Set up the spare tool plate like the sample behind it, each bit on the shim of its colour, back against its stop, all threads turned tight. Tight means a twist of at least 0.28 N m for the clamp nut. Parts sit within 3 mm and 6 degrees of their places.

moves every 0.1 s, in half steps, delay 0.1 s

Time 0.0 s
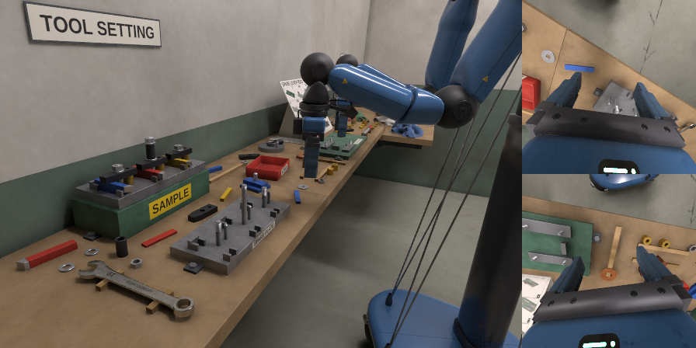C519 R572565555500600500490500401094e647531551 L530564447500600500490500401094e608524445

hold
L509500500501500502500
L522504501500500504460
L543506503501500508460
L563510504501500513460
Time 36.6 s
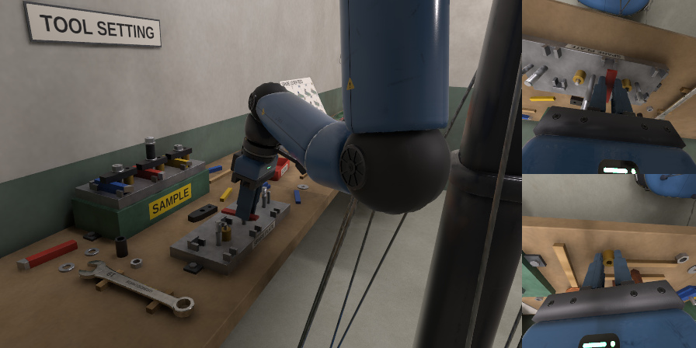C519 R564589531475597505480500402021e571525449 L493577408481598509456500410015e531522327

L500512500
hold
hold
hold
hold
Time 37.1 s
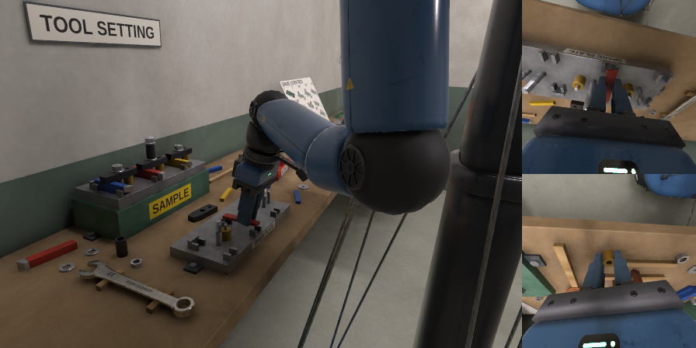C519 R564589531475597505480500402021e571525449 L493580408481598509456500410015e531522327

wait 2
R500488500
R500470500
R497450497500498500500
R489436491500496500500
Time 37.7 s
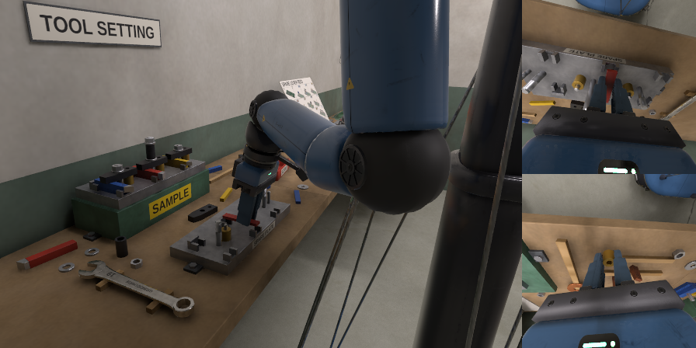C519 R564585531475597505480500402021e571525449 L493580408481598509456500410015e531522327

R460440474500490500500
R432454455500482500500
R411468439500474500500
R400476433499470501500
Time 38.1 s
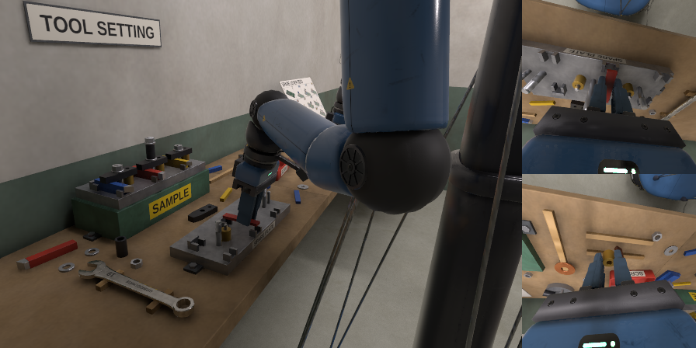C519 R554573524475597503490501400021e571525444 L493580408481598509456500410015e531522327

R397482430499466501500
R398484426499464501500
R406484419499462501500
R410484412500460503500
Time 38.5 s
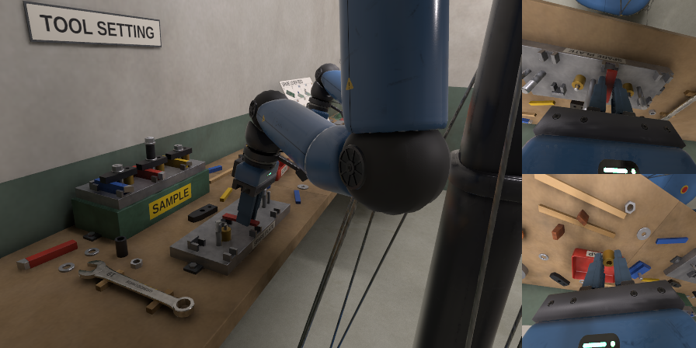C519 R532569508476597496516500401021e574525437 L493580408481598509456500410015e531522327

R420488402499460504500
R430490395497460503500
R442492388499462501500
R454494382499462501500
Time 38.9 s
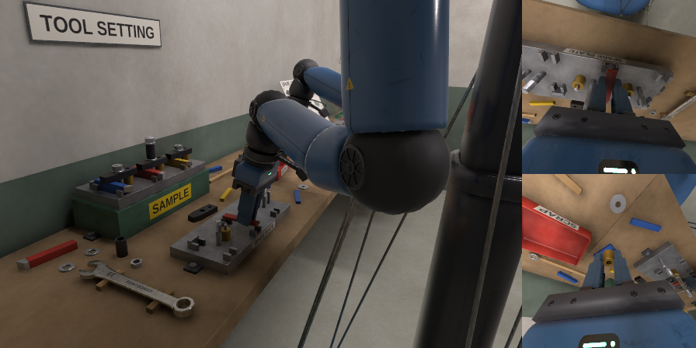C519 R515566487478597489544500410021e580524435 L493580408481598509456500410015e531522327

R466498378499464501500
R476500377499466501500
R482504383497470500500
R482508394497474500500
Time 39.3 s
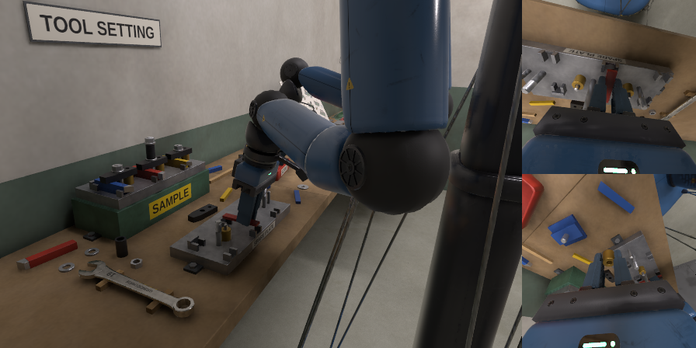C519 R508566461481597484566500425021e590523437 L493580408481598509456500410015e531522327

R485522419499482501500
R490534448499488501500
R496534473
R499524490
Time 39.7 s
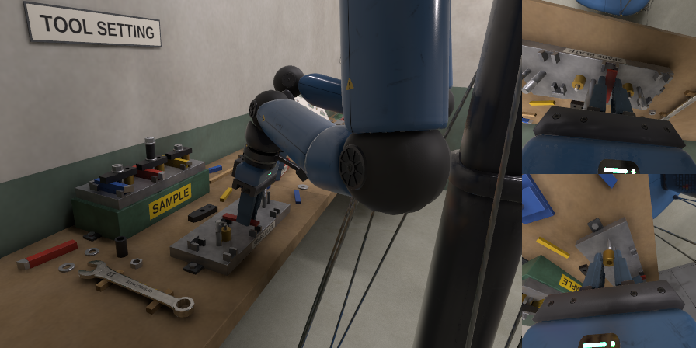C519 R506571445483597481575500434021e594522443 L493580408481598509456500410015e531522327

R499512499
R500504500
hold
hold
L501500501
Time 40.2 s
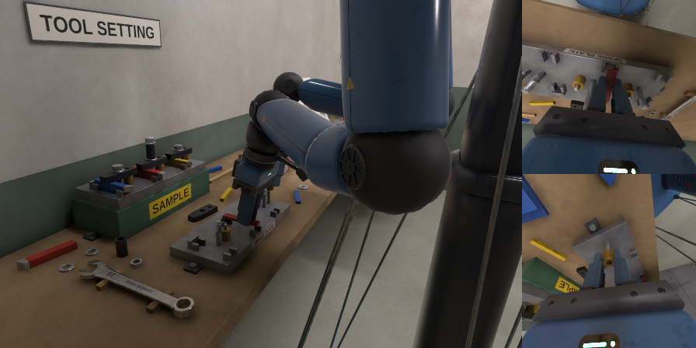C519 R505574445483597481575500434021e594522443 L493580408481598509456500410015e531522327

L500504506
L500506506
L500508503
L501508501501500499500
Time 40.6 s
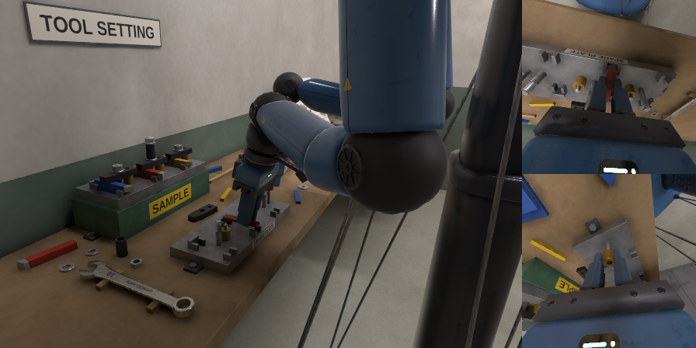C519 R505574445483597481575500434021e594522443 L493581408481598509456500410015e531522328

L501504501
L500502500
L497500497
L499500496
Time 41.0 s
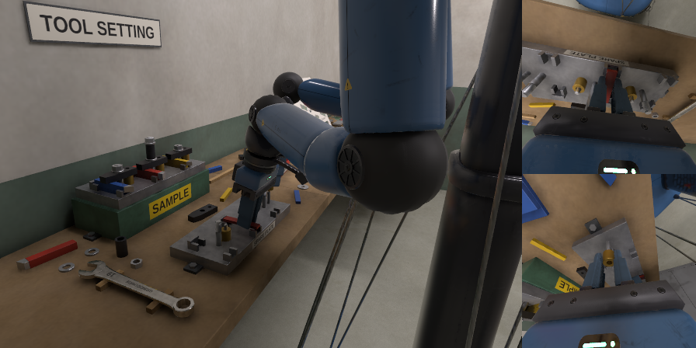C519 R505574445483597481575500434021e594522443 L493582409482598510456501410015e531522328

L500502500
L501506501
L499508501
L496508501
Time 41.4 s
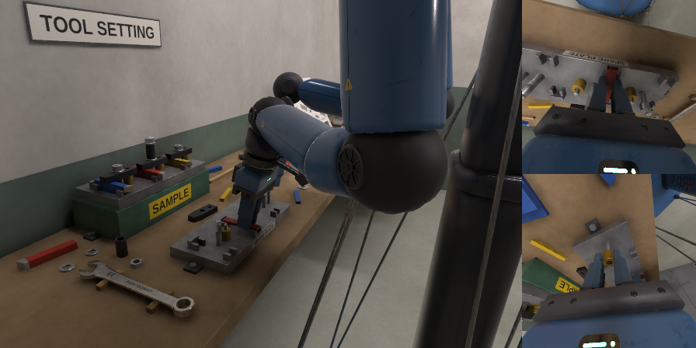C519 R505574445483597481575500434021e594522443 L493583408482598510456500410015e531522328

L499510501
L500510500
L500506500
L500502500
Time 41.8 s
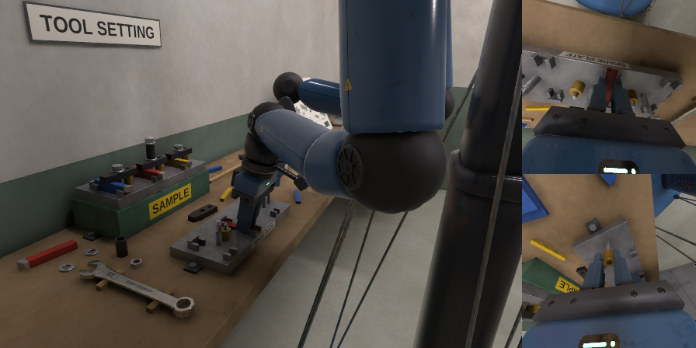C519 R505574445483597481575500434021e594522443 L492585409482598510456500410015e531522328

hold
hold
L500500500500500500510
L500500500500500500507
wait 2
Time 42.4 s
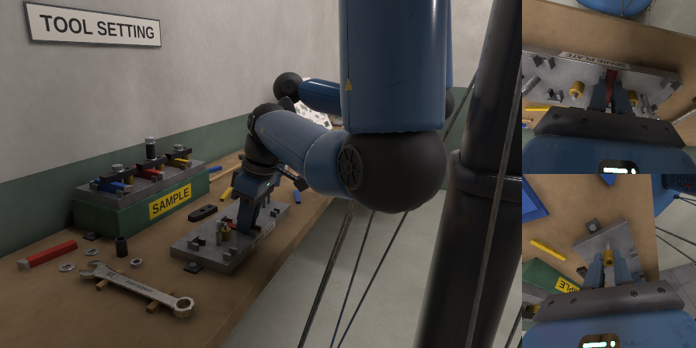C519 R505574445483597481575500434021e594522443 L492585409482598510456501410022e531522328

hold
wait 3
L503486500
L506470497
L506452497500502500500
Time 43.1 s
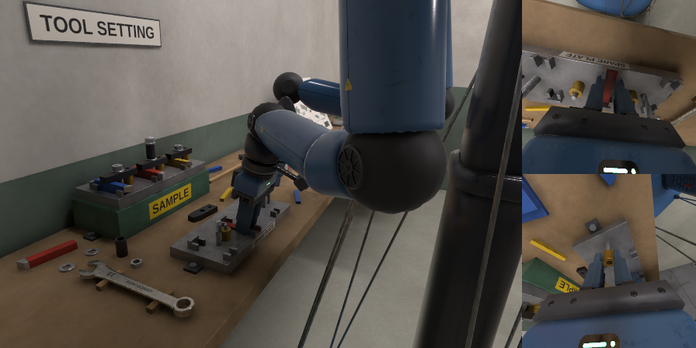C519 R505574445483597481575500434021e594522443 L492584409482598510456500410022e531522328

L503438497
L492434497499506499500
L475442494499512499503
L445462487497524497500
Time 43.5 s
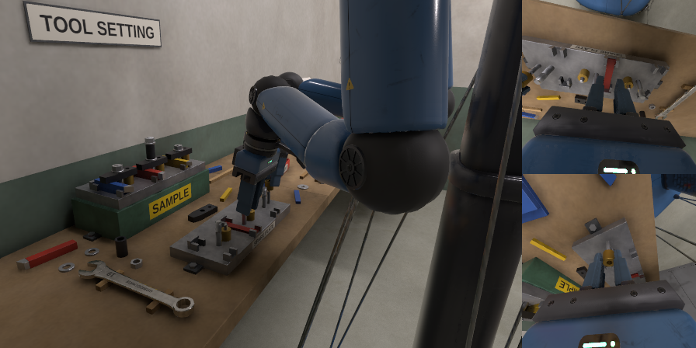C519 R505574445483597481575500434021e594522443 L492572408482598510453501412022e531522328

L418482480496538496500
L397498476496550496500
L386506473496560496503
L383510470494566497500
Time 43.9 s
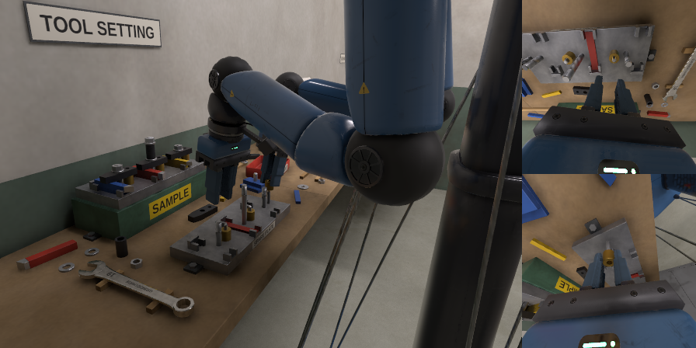C519 R506574445483597481575500434021e594522443 L476567404488599512431501427025e534524337

L383510470492570497500
L383510467490572499500
L383510467492572500500
L381510469490572501500
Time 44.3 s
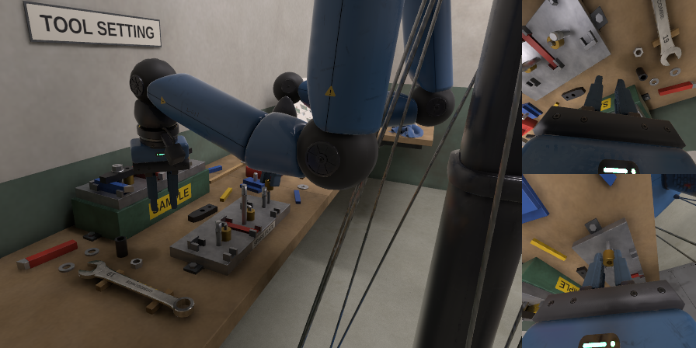C519 R505574445483597481575500434021e594522443 L451569398497599511404501471025e520525352

L381508469490572501500
L381508469490568501500
L383510470492562503500
L391512473493554504500
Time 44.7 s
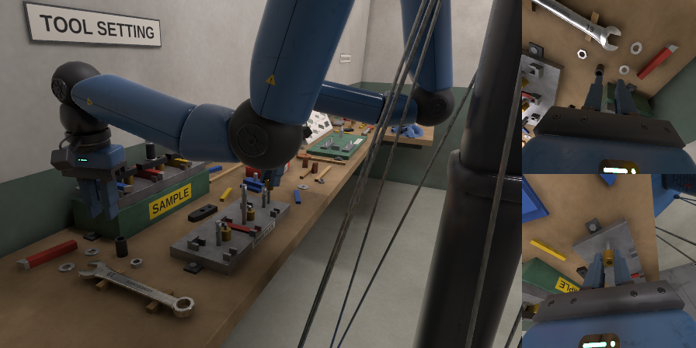C519 R505574445483597481575500434021e594522443 L425571391502600505403501524025e498522360

L405516476496544504500
L431528481496532504500
L455538489497520503500
L479534496499510501500
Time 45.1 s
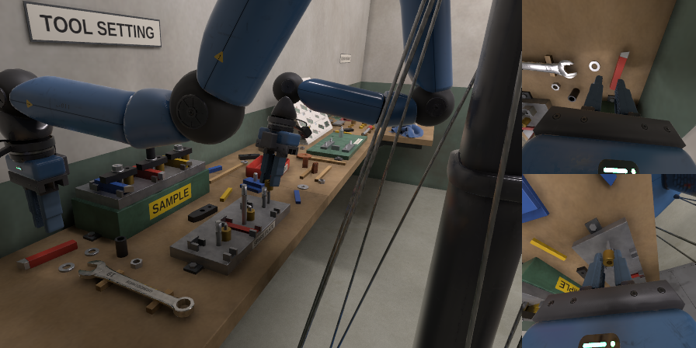C519 R505574445483597481575500434021e594522443 L404575385501600501416500555025e481514362

L494524500
L500512503
hold
hold
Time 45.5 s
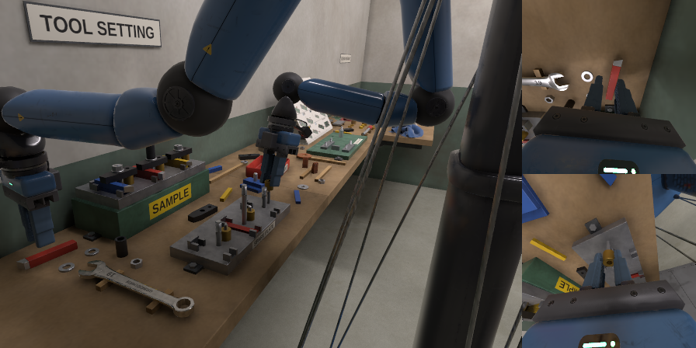C519 R505574445483597481575500434021e594522443 L401580385501600500419500558025e477513363

hold
R500500500
R500502500
R500506500
R500508500
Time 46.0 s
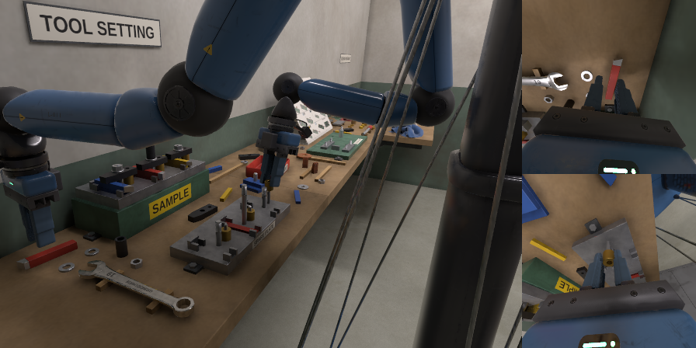C519 R505574445483597481575500434021e594522443 L401581385500600500419500558025e478513363

R500510500
R500510500
R503510500
R503510500
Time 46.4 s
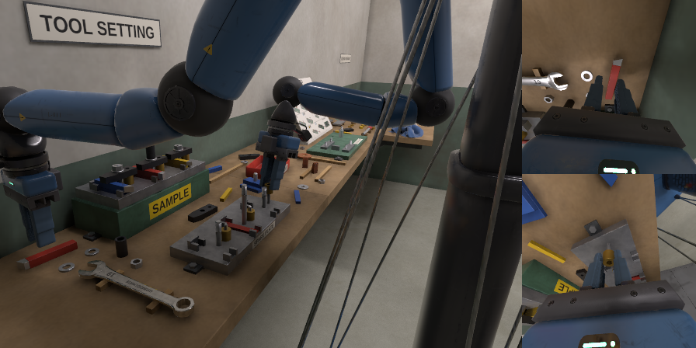C519 R505576445483597481575500434021e594522443 L401580385500600500419500558025e478513363

R500510500
R500510500
R500510500
R500510500
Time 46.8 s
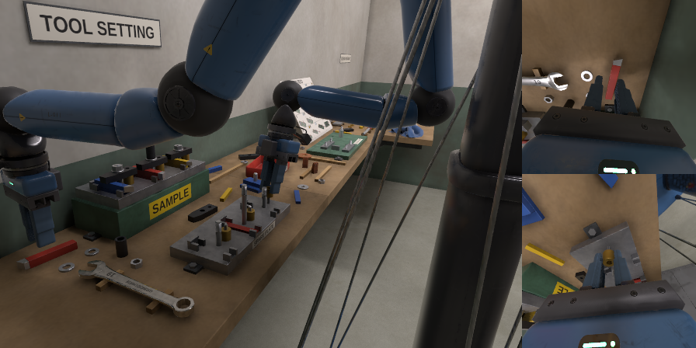C519 R505579445483597481575500434021e594522443 L401580385500600500419500558025e478513363

R500510500
R500510500
R500510500
R500510500
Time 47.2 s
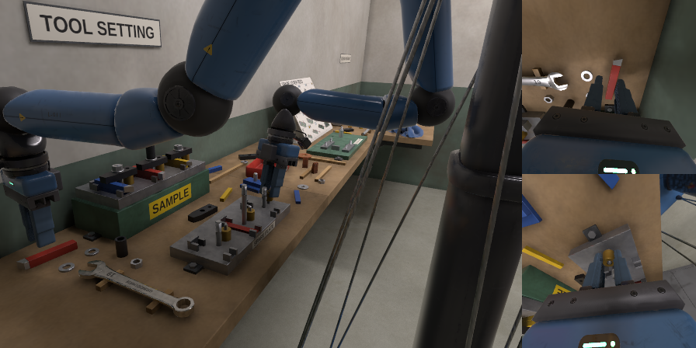C519 R505581445483597481575500434021e594522443 L401580385500600500419500558025e478513363

R500510500
hold
hold
R501500499
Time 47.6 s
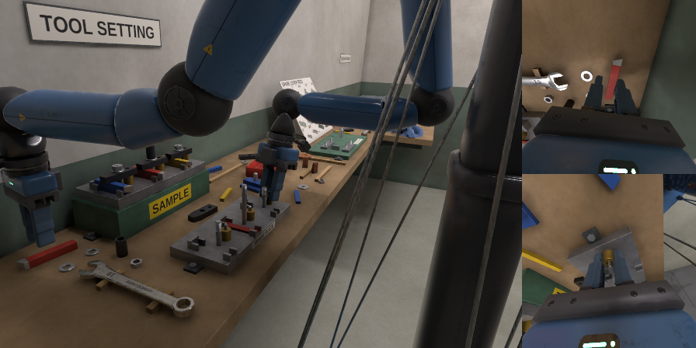C519 R505583445483597481575500434021e594522443 L401580385500600500419500558025e478513363

hold
R503500500500500500510
R501500501500500500508
R500500500
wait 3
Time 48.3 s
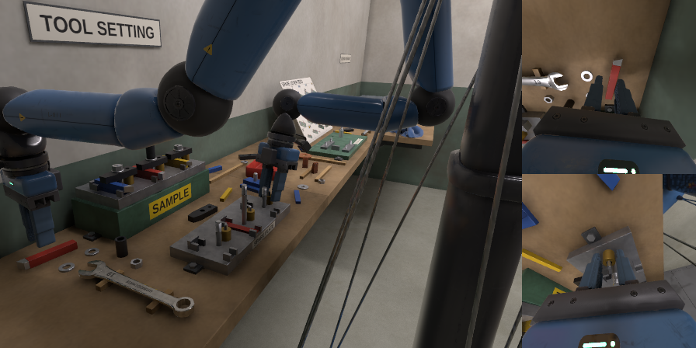C519 R505583445483597481575500434029e594522443 L401580385500600500419500558025e478513363

hold
hold
R500486500 L496512501
R500468500 L493524504
R500442500 L491530506
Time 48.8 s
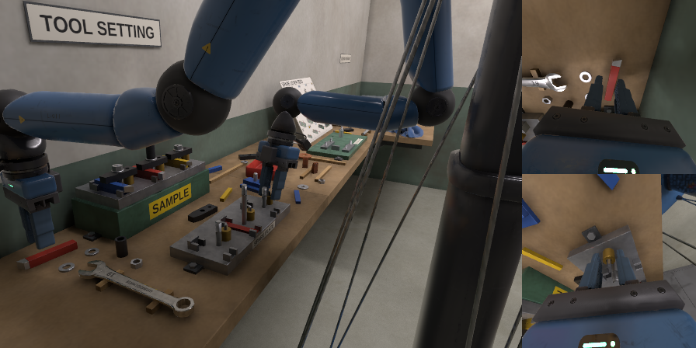C519 R505581445483597481575500434029e594522443 L401582385500600500419500558025e477512363

R500424500 L489532506
R494424500501498499500 L493528504
R484436496503496497507 L499520501499500501485
R455466489506494494500 L500510500
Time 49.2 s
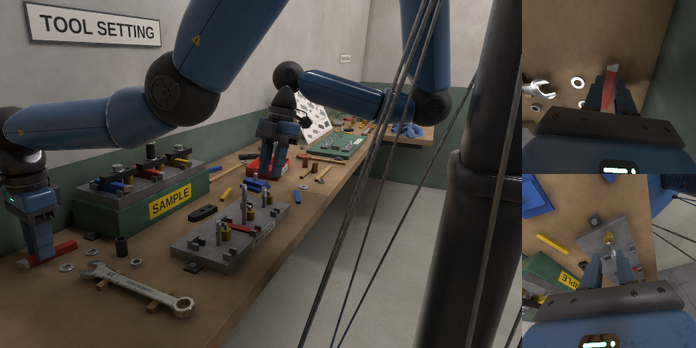C519 R504566445483597482575500434029e593523443 L399589386501600500419500558025e473510365

R427496483510494490500
R405518478514490489500
R394532476517488486500
R395538474517488486500
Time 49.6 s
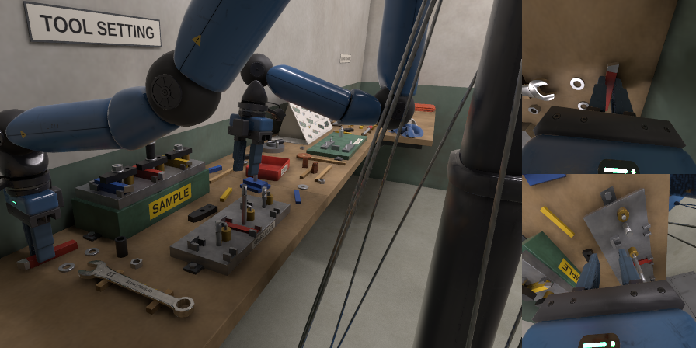C519 R488566441492599489579500439036e574525447 L399590386500600500419500558016e473510365

R404538477516490490500 L499500499500500500493
R431542484511494494500
R459546490506496497500
R482540496
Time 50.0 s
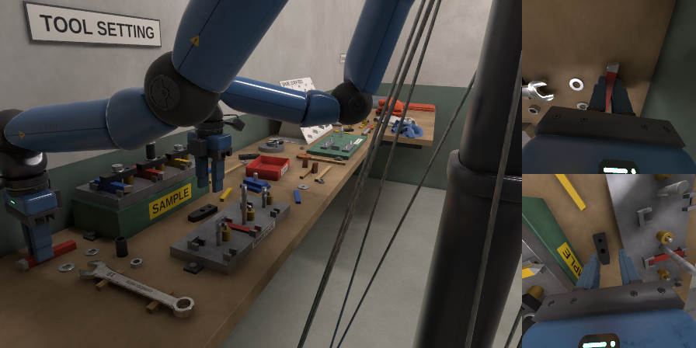C519 R469575437500600499583500444036e550523445 L399590386500600500419500558016e473510365

R494526500
R501514501
hold
hold
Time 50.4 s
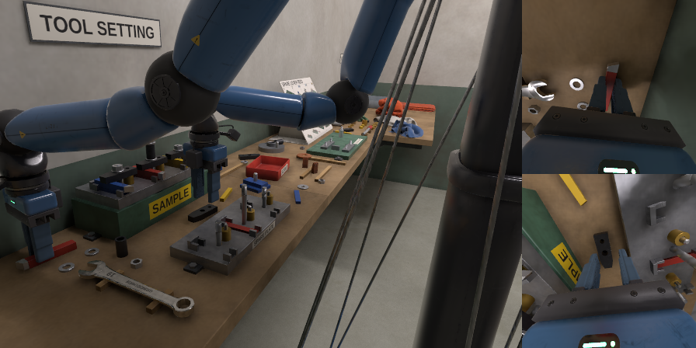C519 R468581437500600500583500445036e547522445 L399590386500600500419500558016e473510365

hold
hold
R496512501 L500488500
R492528503 L503474500
R491536506 L506462500500496500500
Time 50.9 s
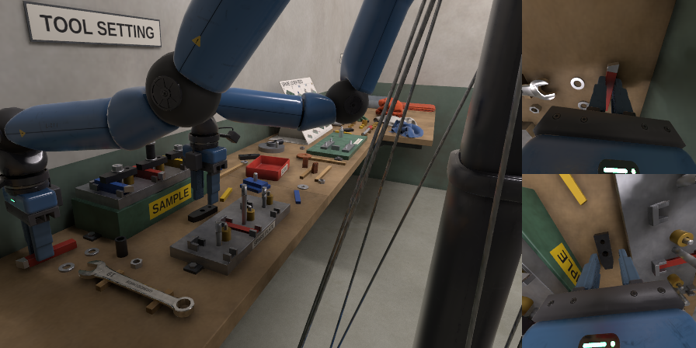C519 R467583437500600500583500445036e547522445 L399588386500600499419500558016e474510365

R491538506 L513456499501488499500
R494532503 L535450499501468499500
R499522501500500500486 L559450497500446500500
R503510500 L575462496500430500500
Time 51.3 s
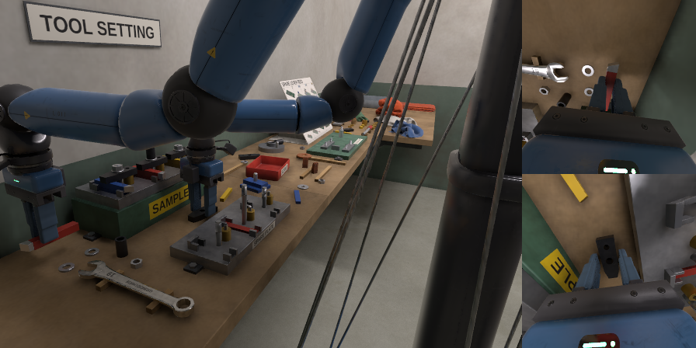C519 R465590438500600499583500445036e545522445 L404578386500600500410500543016e479514363

L579472495500422500500
L571482497500426500500
L557490497501438499500
R500498500500500500491 L542494497501450499500
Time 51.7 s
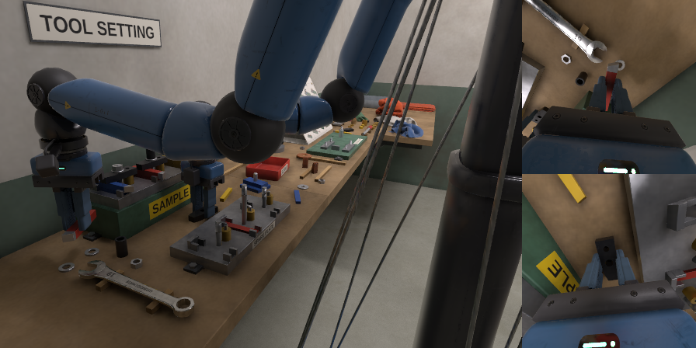C519 R466591438500600500583500445027e545522445 L420573385499600500401499490016e495521360

L538496499499456499500
L547496499499448499500
L559494497500436500500
L569490496500428500500
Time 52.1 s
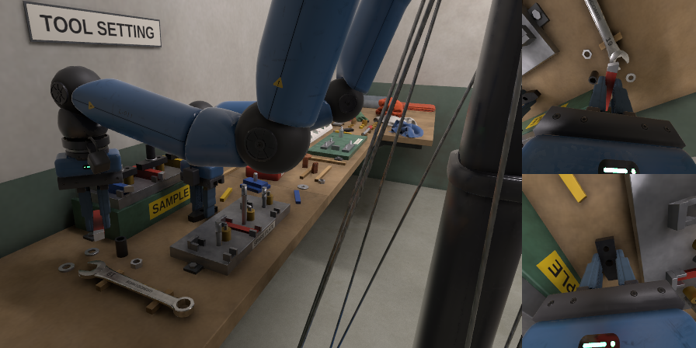C519 R466591438500600499583499445027e545522445 L430572384500600500412500452016e503523357

L574490495501428499500
L566492496501440499500
L554494497500454500500
L537496497500470500500
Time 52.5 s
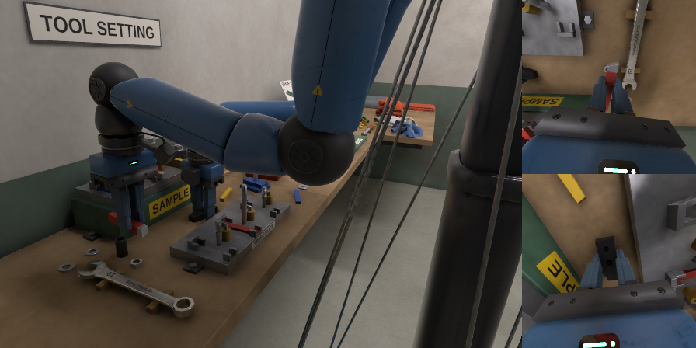C519 R466591438500600500583500445027e545522445 L445570383500600500445500416016e516525353

L523496497500482500500
L511498500
L504498501500498500500
L500498500
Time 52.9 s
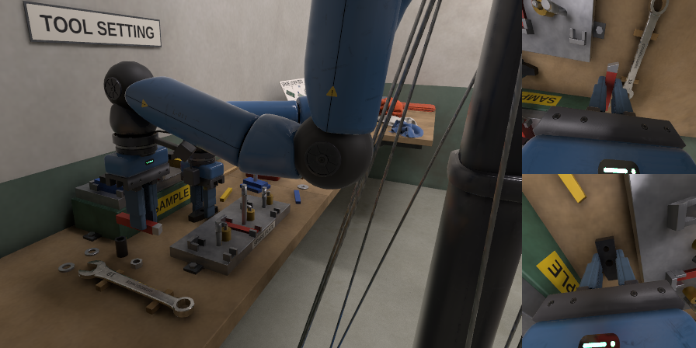C519 R466591438500600500583500445027e545522445 L449570383500600500455500410016e521525351

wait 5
R500498500
hold
hold
R500486500 L510492504
R501470499 L523486511
R501448499500496500500 L545486523
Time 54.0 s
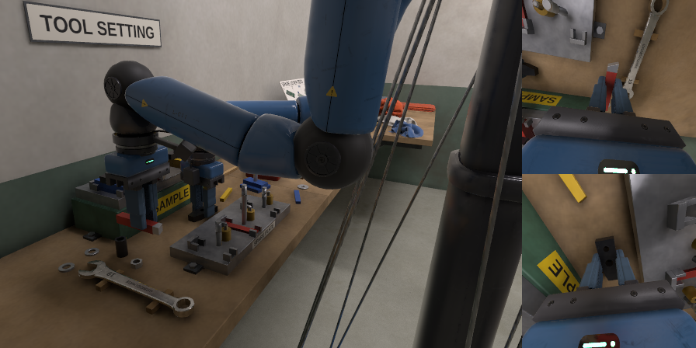C519 R466590438500600500583500445027e545522445 L450569383500600500456500410016e521525351

R501426499500492500500 L568488534
R501412501500488500500 L588490546
R501412501500488500500 L600492553
R500424500500490500500 L604498554
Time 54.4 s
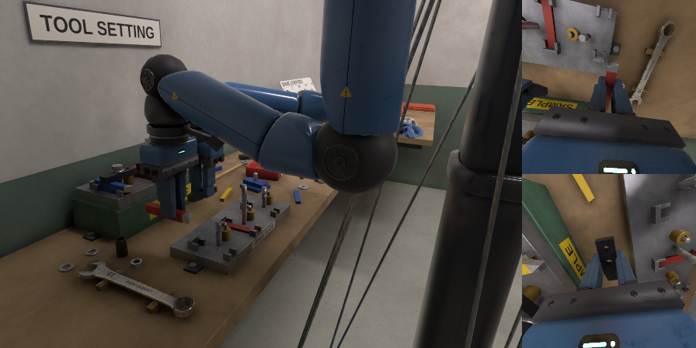C519 R466575438500600500586500450027e545522445 L463567390499600499456499410016e528525346

R499440499501492499500 L603504555
R500460500501494499500 L593516551
R500476500 L583526544
R500488500 L559536531
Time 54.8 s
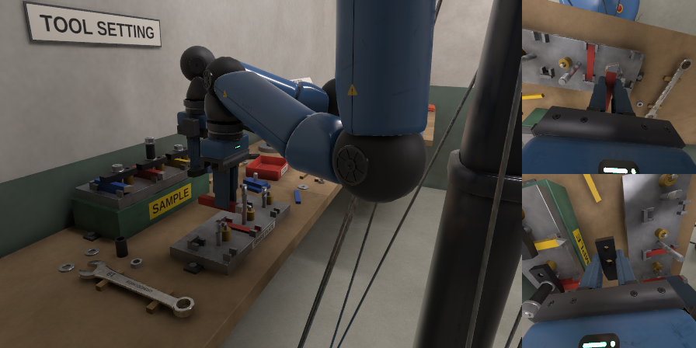C519 R466562438500600500589500455027e543521444 L485568402499600499455499410016e531524338

L537542520
L518536510
L506522503
L500510500
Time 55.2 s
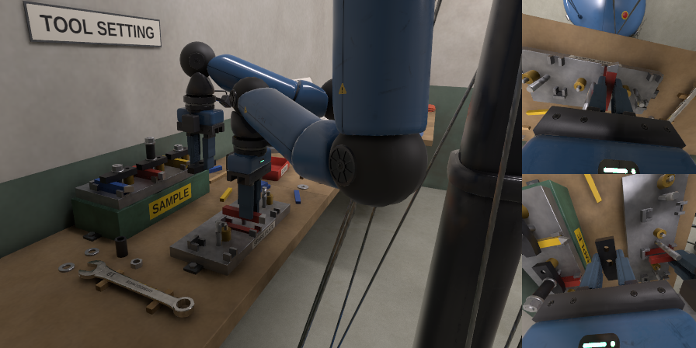C519 R466561438500600500589500455027e543521444 L495577407500600500455500410016e530524335

hold
R500498500
hold
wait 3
L501500501
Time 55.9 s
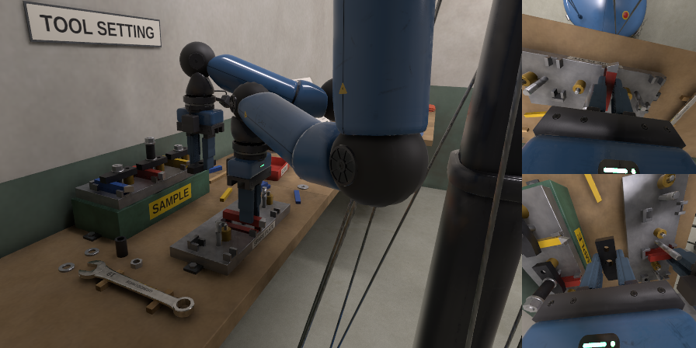C519 R466561438500600500589500455027e543521444 L495578407500600500456500410016e530524335

L499502504
L499506507
L500508503
L501506501
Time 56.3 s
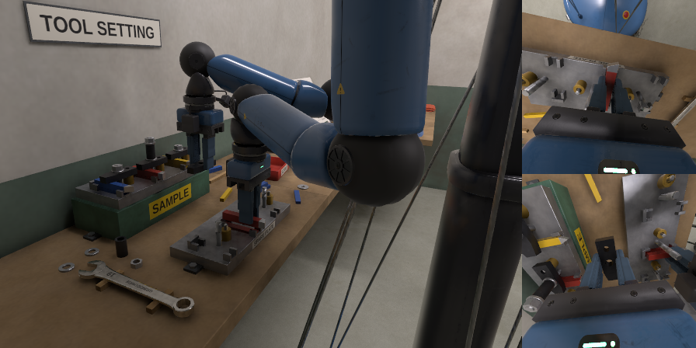C519 R466561438500600500589500455027e543521444 L494579408500600500456500410016e530524336

L501504501
hold
L500500497
L499500496
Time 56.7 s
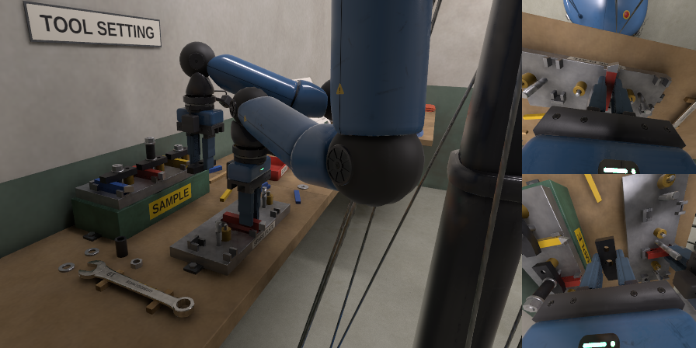C519 R466561438500600500589500455027e543521444 L494580408500600500455500410016e529524336

hold
L501502501
L501508501
L499508501
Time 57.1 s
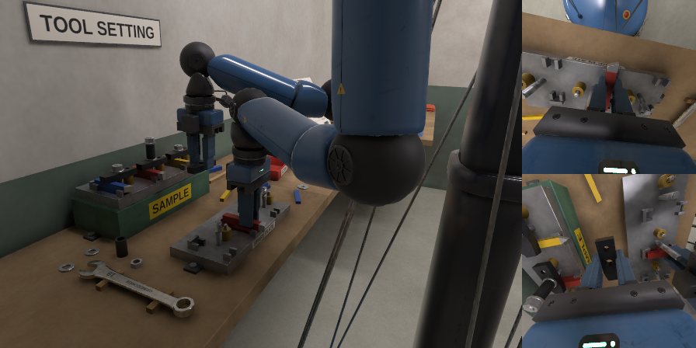C519 R466561438500600500589500455027e543521444 L494581408500600500456500410016e530524336

L494504503
L493500504
hold
hold
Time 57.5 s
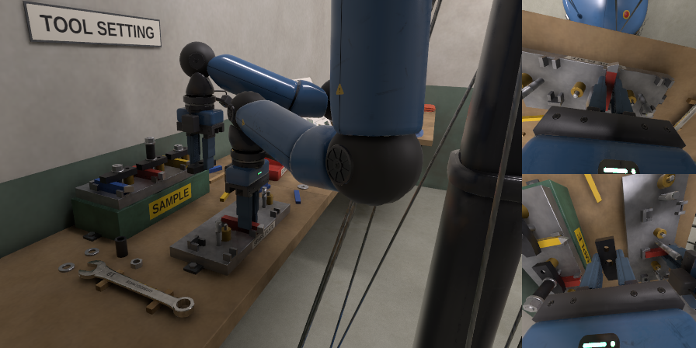C519 R466561438500600500589500455027e543521444 L494582408500600499456500410016e529524337

hold
L499498501
L500500500501500501510
L500500500501500501508
hold
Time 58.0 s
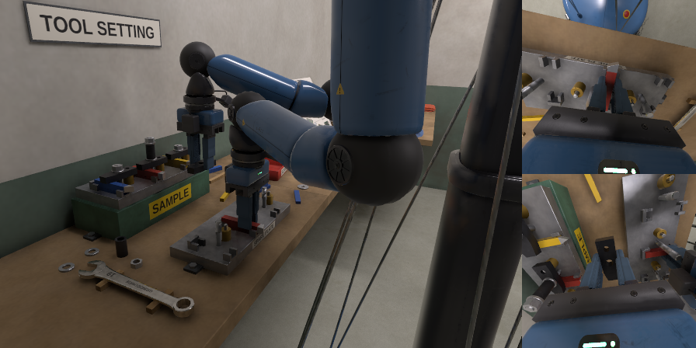C519 R466561438500600500589500455027e543521444 L494582408500600500456500410016e529524336

L500500500500500500500
hold
hold
hold
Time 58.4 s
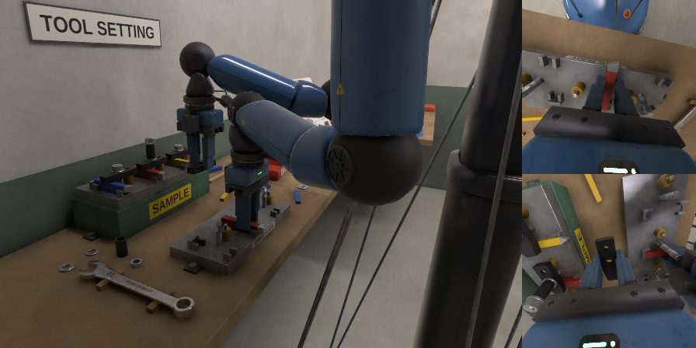C519 R466561438500600500589500455027e543521444 L494582408500600500456500410024e529524337

hold
L500486500
L500468497
L492448486
L479440470500500500515
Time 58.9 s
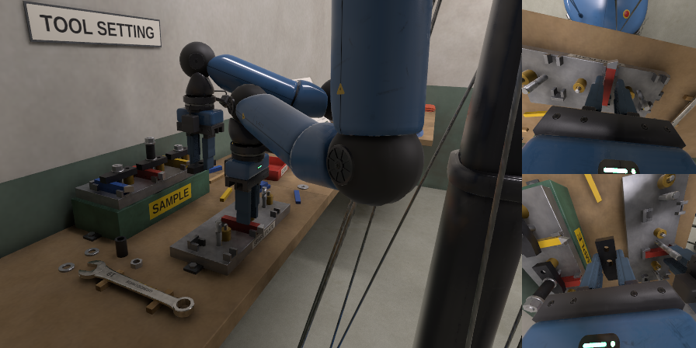C519 R466561438500600500589500455027e543521444 L493578407500600500456500410024e530524336

L456454445
R503498497 L435478423
R511496489 L413494423
R526494480 L397500436
